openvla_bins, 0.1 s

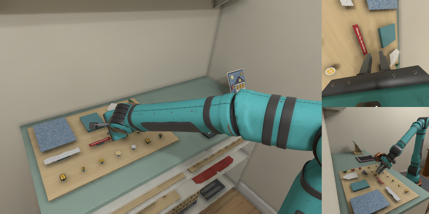R -218 93 847, -46 25 85, -36 -93 8, 22. Camera 1417, 8 -83 -55

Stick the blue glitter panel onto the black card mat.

110 131 122 128 128 128 51
